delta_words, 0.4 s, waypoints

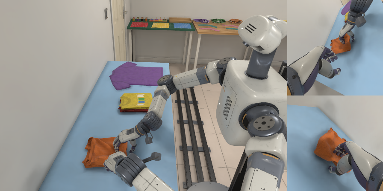R -91 794 708, -16 99 0, -99 -16 -5, 50, tips 15 14 124, 21 80 126, 4 79 126, -13 80 122, -28 82 109. L -83 684 502, -7 99 12, 47 14 -87, 33, tips 14 -23 124, 21 -71 125, 4 -71 125, -13 -72 122, -28 -73 109. Base. Camera 816, 0 55 84, 100 -1 0

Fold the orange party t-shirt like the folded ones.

R down 2 tipright 1 close 1t500500500i500501500m500500500r500500500l500500500 L right 0 open 1t500500500i500500500m500500500r500500500l500500500 B500500500
